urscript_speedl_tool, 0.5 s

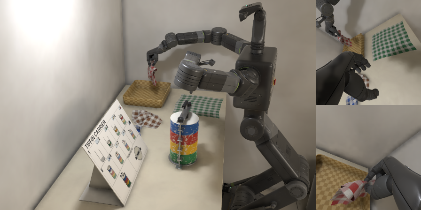R -43 731 2065, -13 99 6, -88 -15 45, 0, tips 9 38 122, 17 51 124, 6 45 63, -10 43 56, -22 41 51. L 166 703 1626, 0 100 0, 10 0 -100, 59, tips 15 -10 124, 21 -84 125, 4 -84 125, -12 -85 121, -27 -87 109. Base. Camera 954, 0 44 90, 100 0 0

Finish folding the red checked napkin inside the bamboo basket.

speedl(in_tool([-0.016, 0.098, 0.048, -0.20, -0.05, 0.21]), a=5) # right
rq_move(255) # right
set_thumb([0.000, 0.000, 0.000]) # right
set_index([0.000, 0.000, 0.000]) # right
set_middle([0.000, 0.000, 0.000]) # right
set_ring([0.000, 0.000, 0.000]) # right
set_little([0.000, 0.000, 0.000]) # right
speedl(in_tool([0.000, 0.000, 0.000, 0.00, 0.00, 0.00]), a=5) # left
rq_move(97) # left
set_thumb([0.000, 0.000, 0.000]) # left
set_index([0.000, 0.000, 0.000]) # left
set_middle([0.000, 0.000, 0.000]) # left
set_ring([0.000, 0.000, 0.000]) # left
set_little([0.000, 0.000, 0.000]) # left
set_base([0.000, 0.000, 0.000])
